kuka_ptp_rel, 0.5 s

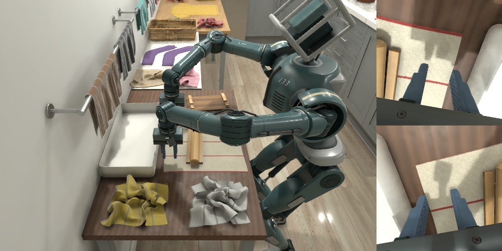R joints 102 20 -113 75 -74 75 -40, 545 -109 44, 0 0 -100, -100 0 0, 34. L joints 102 24 -115 76 -74 75 -43, 547 144 42, 0 1 -100, 100 -1 0, 33. Torso joints 297. Base. Camera 457 972 819, 1 -80 -61, -100 0 -2

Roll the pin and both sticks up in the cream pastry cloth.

R: PTP_REL {A1 -2.23, A2 -0.43, A3 -0.66, A4 -0.74, A5 -1.31, A6 -1.92, A7 -0.01}
L: PTP_REL {A1 -2.24, A2 -0.35, A3 -0.60, A4 -0.65, A5 -1.31, A6 -1.97, A7 0.03}
